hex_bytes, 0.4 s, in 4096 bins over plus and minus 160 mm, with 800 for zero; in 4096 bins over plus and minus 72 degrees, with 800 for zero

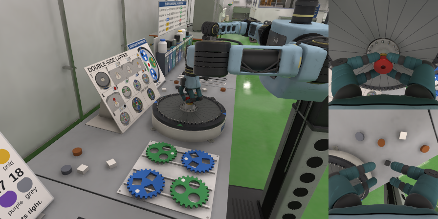R 233 350 1121, 0 100 -1, 83 0 55, 26, tips 19 -21 109, 19 21 109, -19 21 109, -19 -21 109. L 124 415 851, 0 100 0, 42 -1 -91, 10, tips 19 13 108, 19 -13 108, -19 -13 109, -19 13 108. Base. Camera 503, 1 47 88, 100 -3 0

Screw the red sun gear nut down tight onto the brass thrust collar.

800800800800800800C518008008008008008008008008008008008008007FF80F80A7FF867B5680089D8198007348338007358318008C7825800800800
